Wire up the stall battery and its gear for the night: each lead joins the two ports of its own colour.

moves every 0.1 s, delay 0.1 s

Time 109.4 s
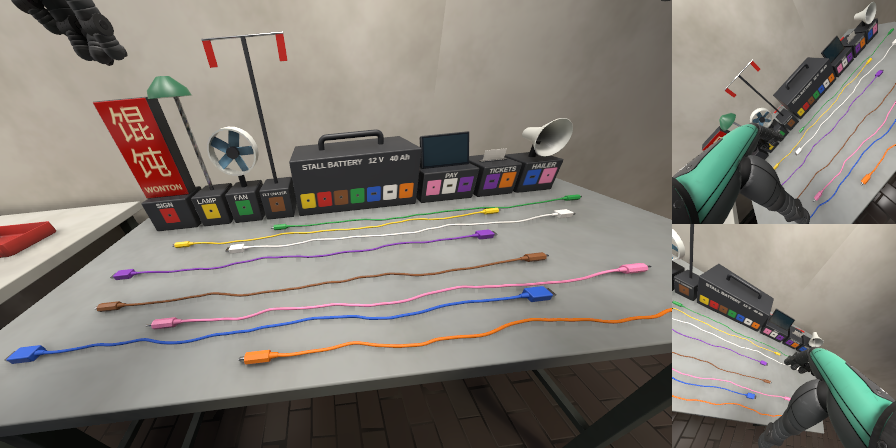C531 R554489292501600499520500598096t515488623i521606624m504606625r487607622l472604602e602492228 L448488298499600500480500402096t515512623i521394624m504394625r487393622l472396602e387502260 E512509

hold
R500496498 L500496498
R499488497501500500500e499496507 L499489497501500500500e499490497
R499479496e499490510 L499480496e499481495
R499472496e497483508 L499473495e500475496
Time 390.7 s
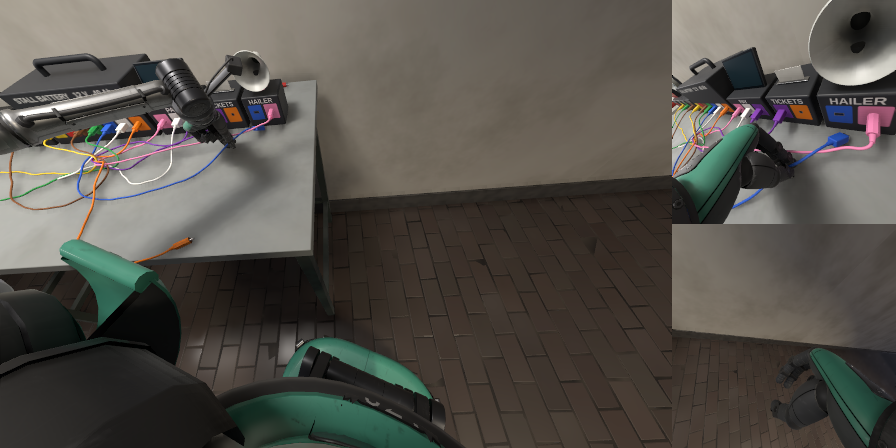C557 R616507268500600500559500581024t515527624i524566625m506566625r490540566l479539559e619519191 L423589374510598516572504431000t515459626i526450626m507449627r490460566l478461560e382529283 E521546

Lt501486496i497507498m499507497r500500498l501500498
Lt501481495i496508497m499508496r500500497
Lt502481494i497509496l501499497
Lr500500497l501500497
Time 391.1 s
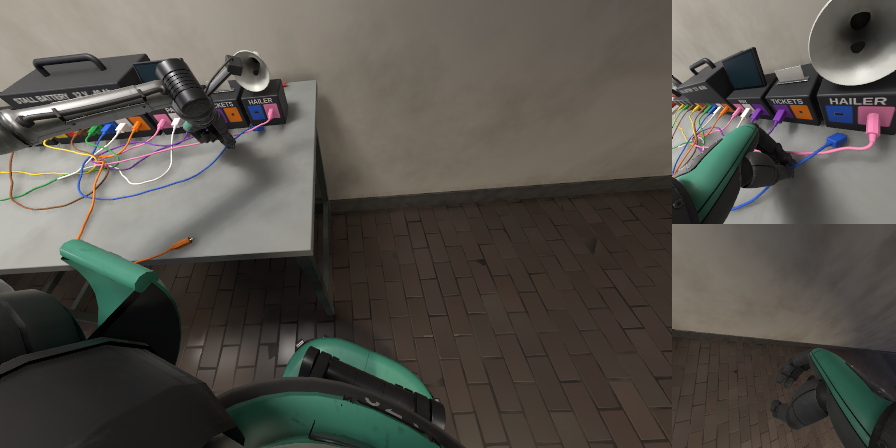C557 R616507268500600500559500581024t515527624i524566625m506566625r490540566l479539559e619519191 L423589374510598516572504431000t515458626i524450626m507450626r490460564l479461558e382529283 E521546

Lr500500497
Ll500500498
Lr500500497l500500498
Ll500500498
Lr499500497l500499498
Lr499499497l500499498
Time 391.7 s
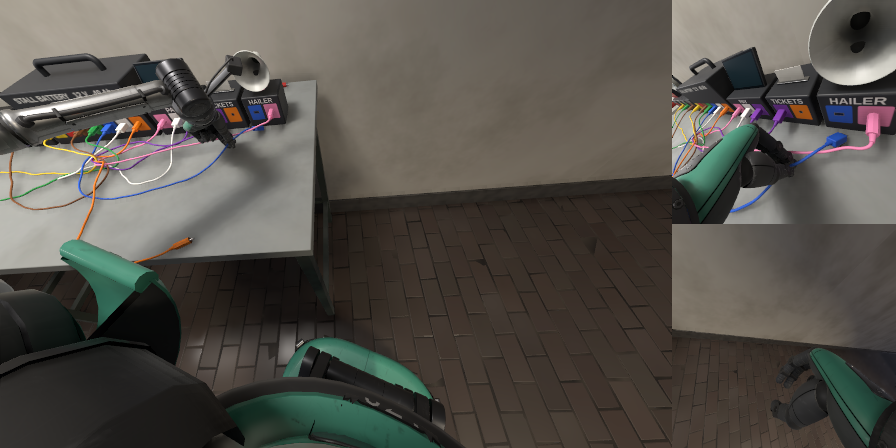C557 R616507268500600500559500581024t515527624i524566625m506566625r490540566l479539559e619519191 L423589374510598516572504431000t516457626i525451625m507449627r491460559l479461553e382529283 E521546

L501497500l500499498
L502489500
L503478499r500499499l500499499
L506465496
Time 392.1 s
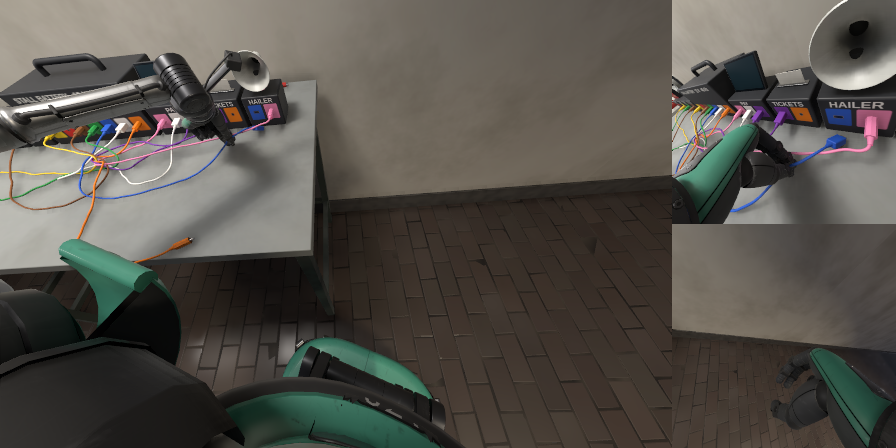C557 R616507268500600500559500581024t515527624i524566625m506566625r490540566l479539559e619519191 L423585374510598516572504431000t516457625i525451625m507449627r490459557l478459552e382528283 E521546

L510458491499499501500r500499499l500499499
L516459480497496503500r500499499
L520468472495494504500r500498499
L518481473495495504500t501483494
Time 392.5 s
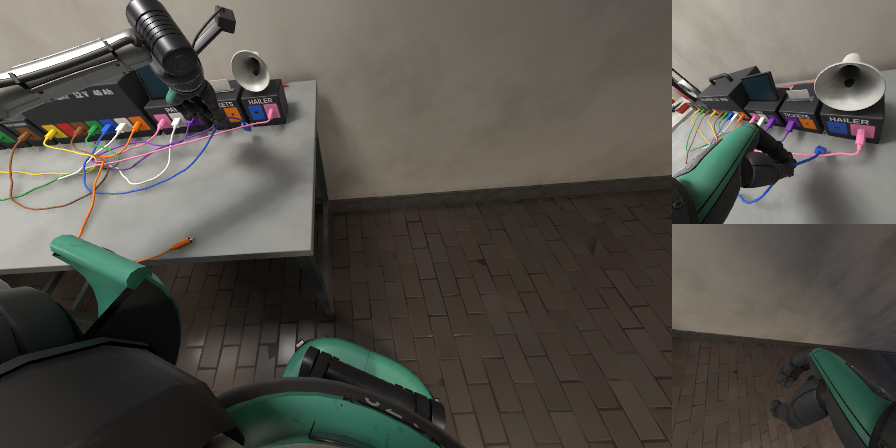C557 R616507268500600500559500581024t515527624i524566625m506566625r490540566l479539559e619519191 L429569366506599513575504434000t516456625i525451625m507449627r490458556l478458551e383526284 E521546

L512491479496496503500
L506497488
Li496509497
hold
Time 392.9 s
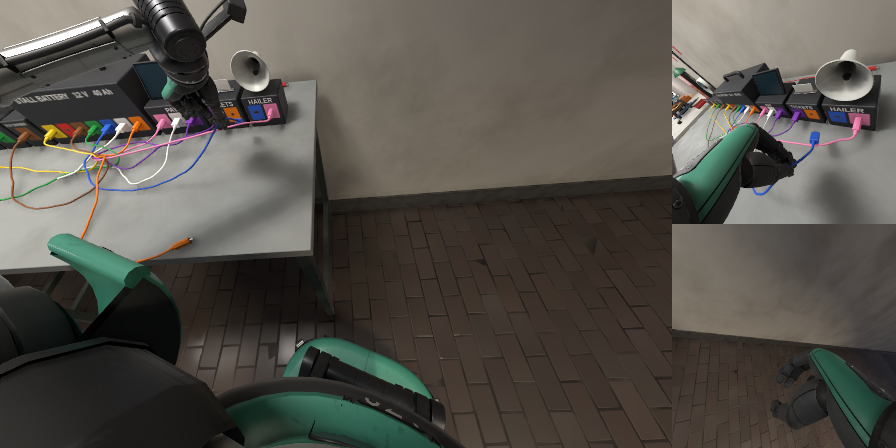C557 R616507268500600500559500581024t515527624i524566625m506566625r490540566l479539559e619518191 L432567361503599510578504437000t515456625i525450625m507449627r490457556l478458551e384524285 E521546

hold
hold
hold
hold
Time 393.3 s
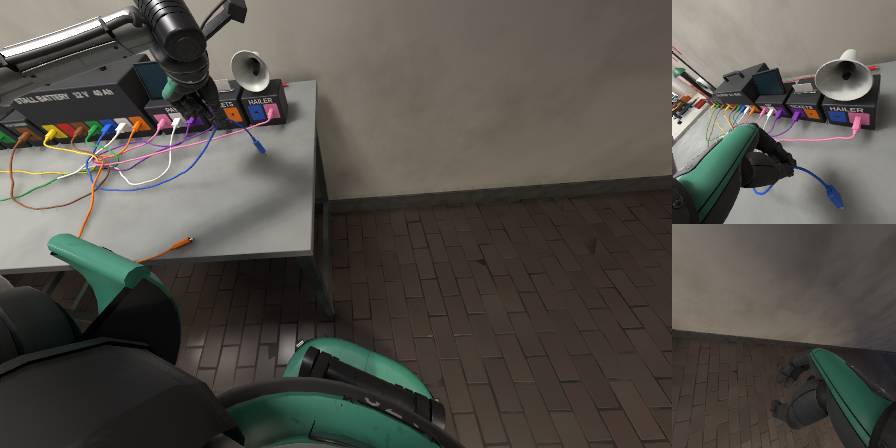C557 R616507268500600500559500581024t515527624i524566625m506566625r490540566l479539559e619519191 L432567361503599510578504437000t515457625i525451625m507449627r490457556l478458551e384524286 E521546

hold
hold
hold
hold
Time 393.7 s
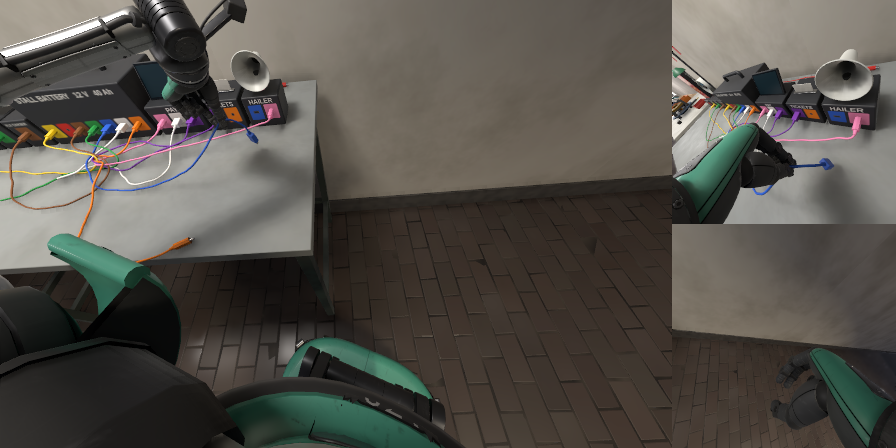C557 R616507268500600500559500581024t515527624i524566625m506566625r490540566l479539559e619519191 L432567361503599510578504437000t515456625i525451625m507449627r490457556l478458551e384524286 E521546

hold
hold
hold
hold
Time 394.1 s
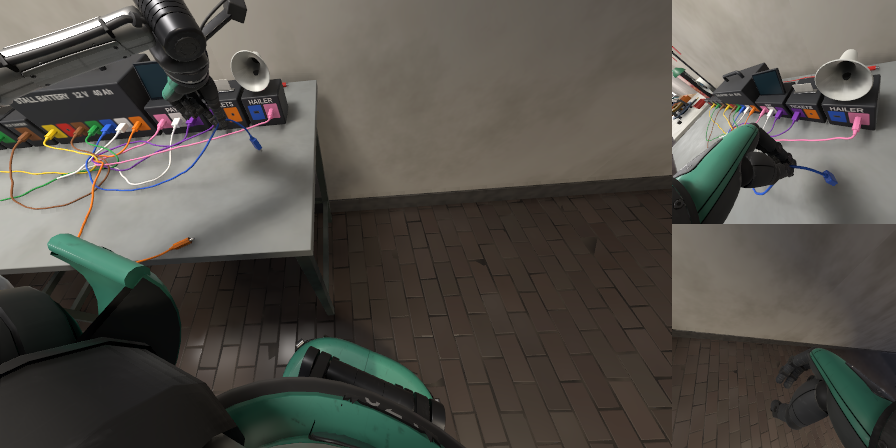C557 R616507268500600500559500581024t515527624i524566625m506566625r490540566l479539559e619519191 L432567361503599510578504437000t515456625i525451625m507449627r490457556l478458551e384524285 E521546

hold
hold
hold
hold
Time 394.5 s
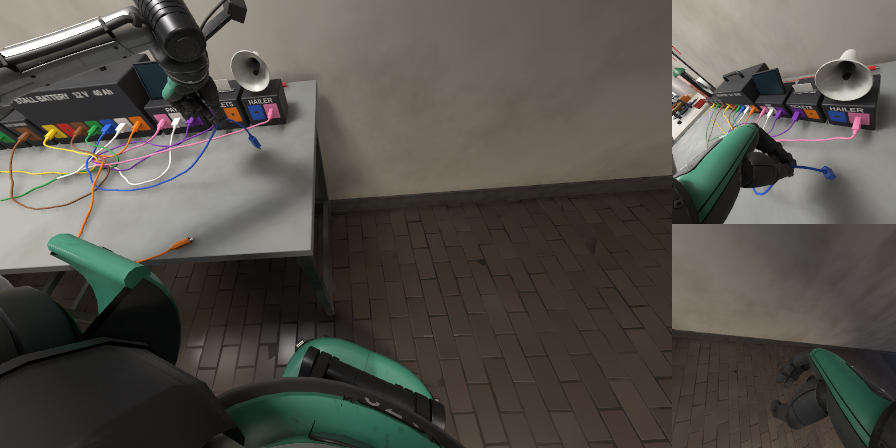C557 R616507268500600500559500581024t515527624i524566625m506566625r490540566l479539559e619519191 L432567361503599510578504437000t515456625i525451625m507449627r490457556l478458551e384524285 E521546

hold
hold
L498504494
L496510488
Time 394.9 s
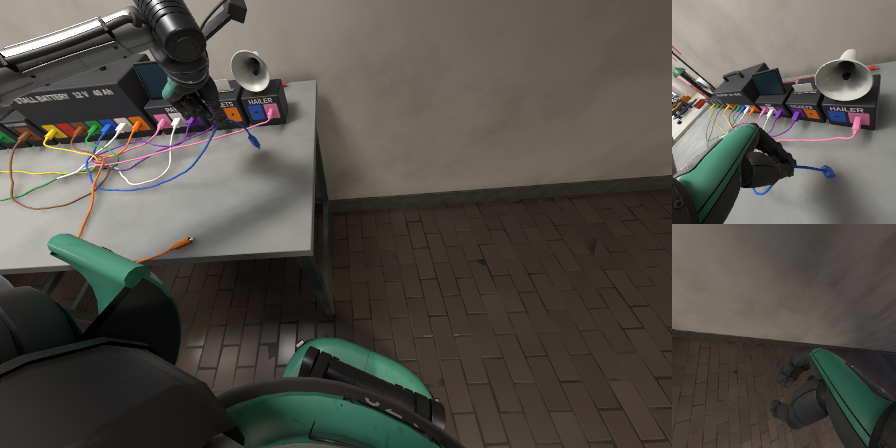C557 R616507268500600500559500581024t515527624i524566625m506566625r490540566l479539559e619519191 L432568360503599510578504437000t515456625i525451625m507449627r490457556l478458551e383525285 E521546

L493519484500499500500
L490527482
L485537482
L483541483
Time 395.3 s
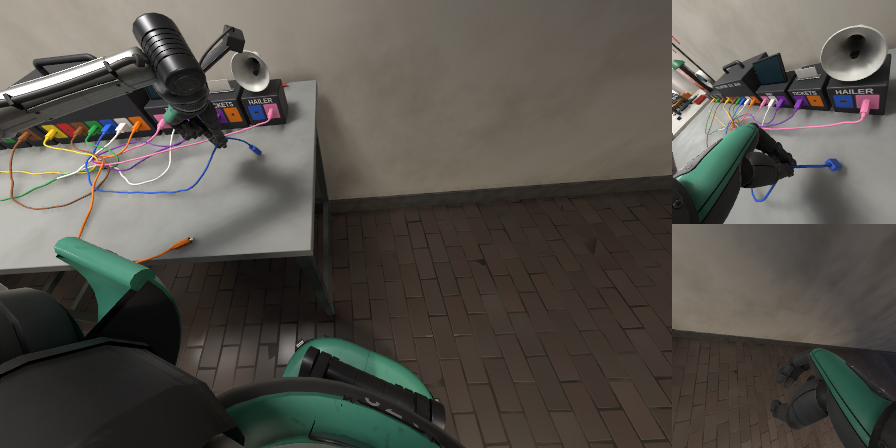C557 R616507268500600500559500581024t515527624i524566625m506566625r490540566l479539559e619519191 L428578353503599510578504438000t515456625i525451625m507449627r490457556l478458551e379531278 E521546

L485536487
L489527491
L493518494
L495512496
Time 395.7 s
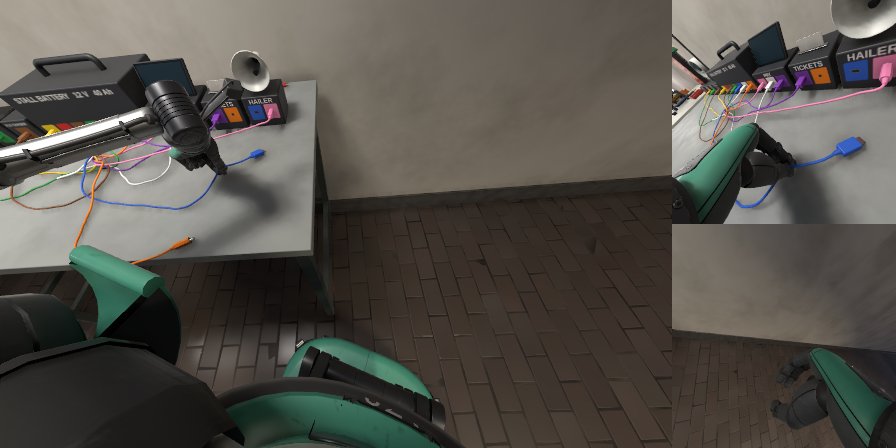C557 R616507268500600500559500581024t515527624i524566625m506566625r490540566l479539559e619519191 L423591349503599510578504438000t515456625i525451625m507449627r490457556l478458551e377535272 E521546

L497506497
L499502499
hold
hold
hold
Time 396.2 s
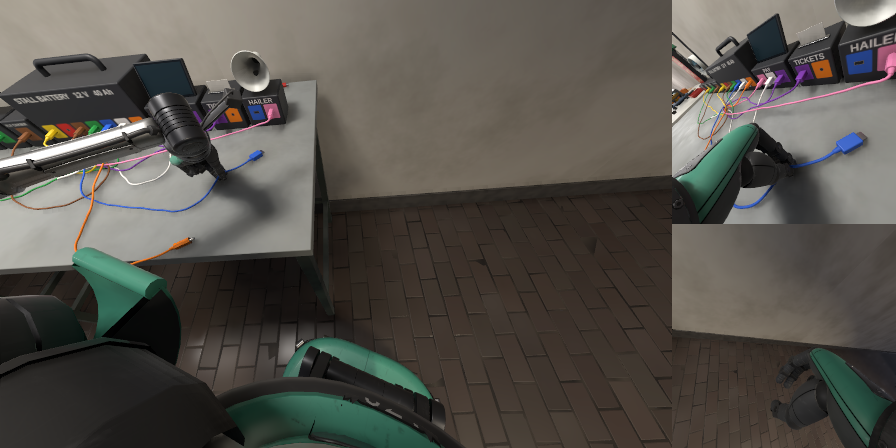C557 R616507268500600500559500581024t515527624i524566625m506566625r490540566l479539559e619519191 L422592348503599510578504438000t515456625i525451625m507450626r490457556l478458551e376535271 E521546

Lt501486495i497507497m498506496r500500501l500500501
Lt500498498i499498500m499498498r500501502l500500503
Lt500511499i499487500m500488499r500501505l501502507
Lt500516499i500485500m500485499r500502505l501502504
Lt500518499i500484499m500486500l500501503
Lt500510500i500492500m500493500r500500502l500500502
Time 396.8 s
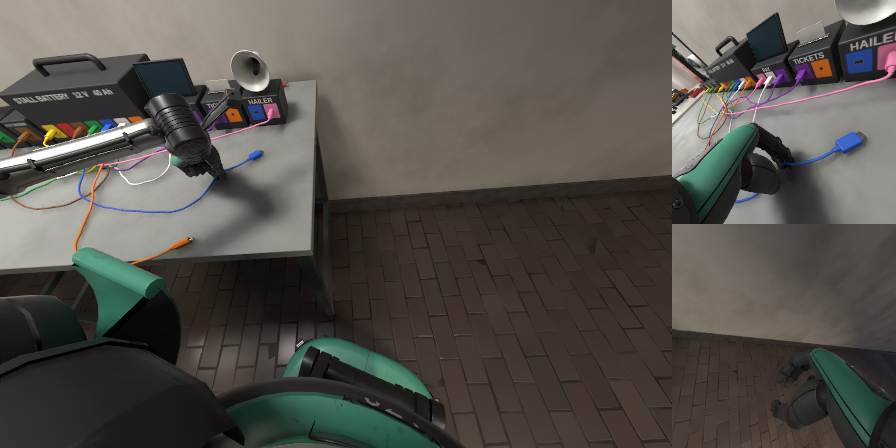C557 R616507268500600500559500581024t515527624i524566625m506566625r490540566l479539559e619519191 L422592348503599510578504438013t515467624i524439625m507438625r490458561l479460556e377535271 E521546

Lt500503500m500498500r500500502
hold
Li500501500r500500502l500500501
Lr500500502l500500501
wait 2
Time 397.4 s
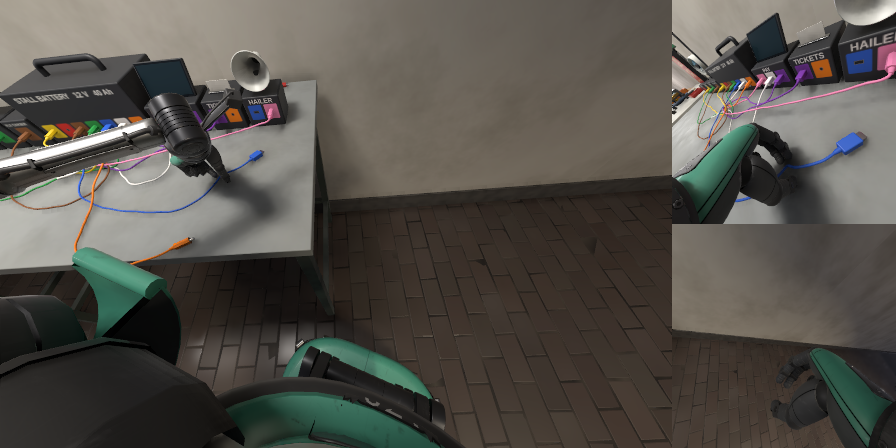C557 R616507268500600500559500581024t515527624i524566625m506566625r490540566l479539559e619519191 L422592348503599510578504438023t515472624i524434625m507434625r490459565l478460559e376535271 E521546

L500496501r500501501
L502490502l501501501
L507485506500501500500
L514483511
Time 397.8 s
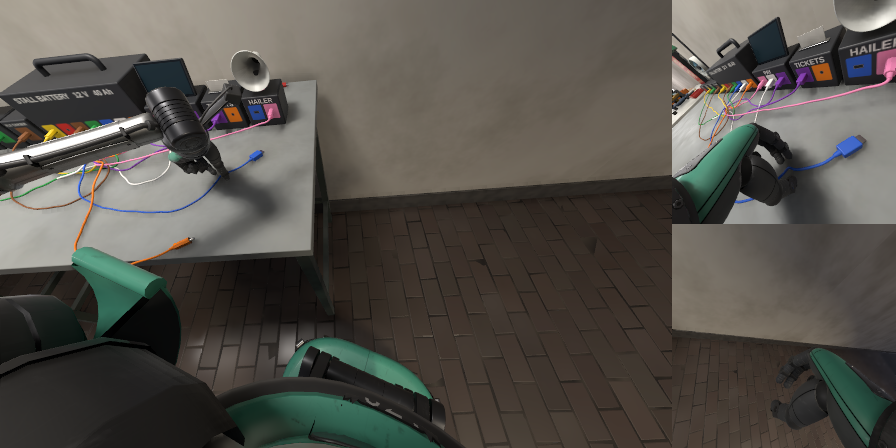C557 R616507268500600500559500581024t515527624i524566625m506566625r490540566l479539559e619519191 L423589349503599510578504437023t515472624i524434625m507434625r490460566l479461560e377534272 E521546

L520484519500502499500
L526489524500503499500
L527493525500503499500
L523496520501503499500
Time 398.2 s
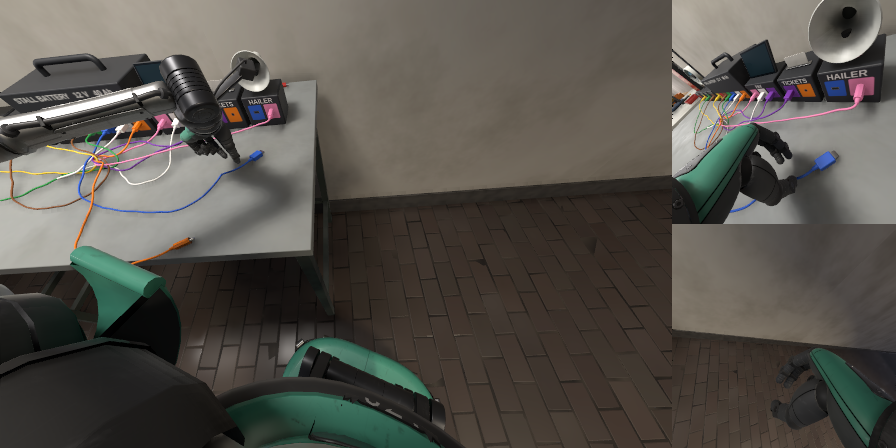C557 R616507268500600500559500581024t515527624i524566625m506566625r490540566l479539559e619518191 L433584358504599509576503435023t515472624i524434625m507434625r490460566l479461560e383528284 E521546

L514498512
L506499505
L501499501500500500500
hold
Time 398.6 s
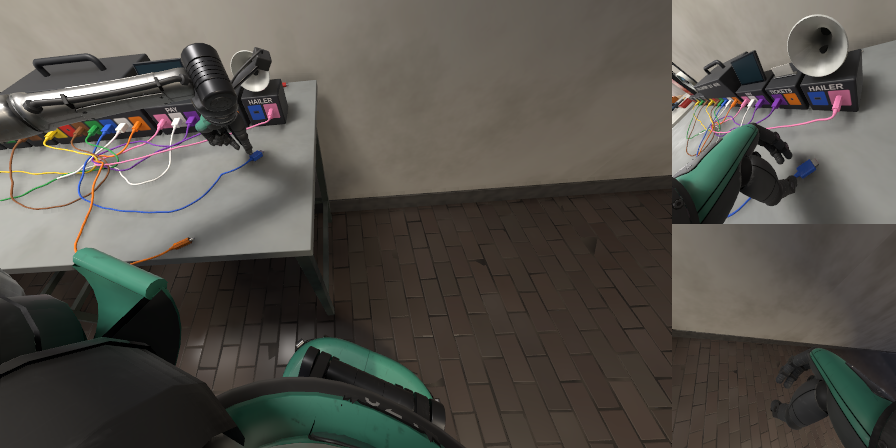C557 R616507268500600500559500581024t515527624i524566625m506566625r490540566l479539559e619519191 L437584361505599510575503433023t515472624i524434625m507434625r490460566l479461560e385526288 E521546

hold
hold
L502513502500495500500
L504525505500491500500
L504527505500492500500
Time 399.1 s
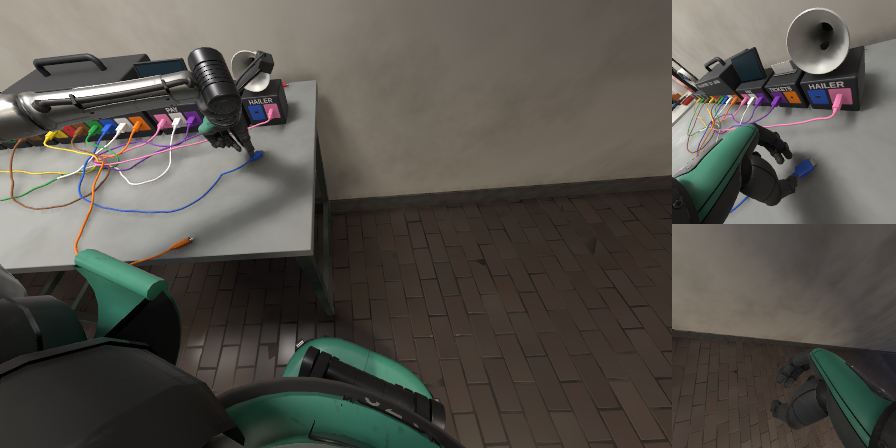C557 R616507268500600500559500581024t515527624i524566625m506566625r490540566l479539559e619519191 L438589362504599510579503438023t515472624i524434625m507434625r490460566l479461560e388526292 E521546

L502519503
L500509500
L499504499
Lt501495499i499502499m500502499r500500499l500500499
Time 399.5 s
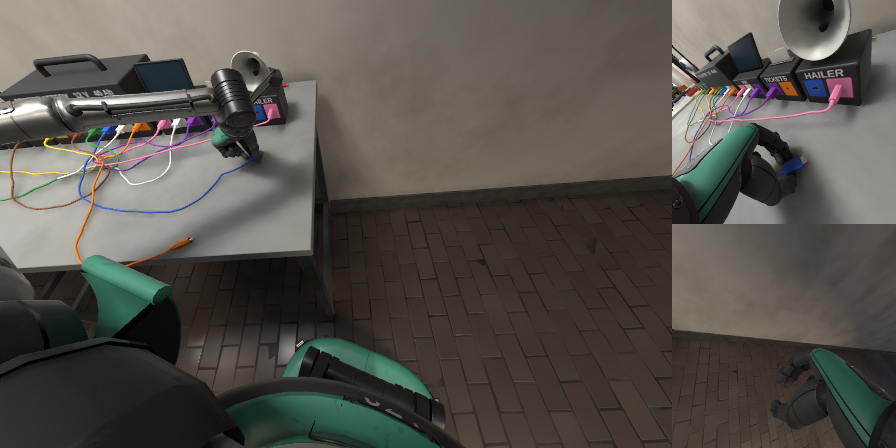C557 R616507268500600500559500581024t515527624i524566625m506566625r490540566l479539559e619519191 L438593364504599511580503441022t515472624i524434625m507434625r490460566l479461560e389527294 E521546

Lt501490498i499505499m500504499r500500497l500500497
Lt502485496i499507498m499506498l501500497
Lt502479493i499509497m499509497r500500497
Lt502481493i499510497m499508497r500500497l501499497
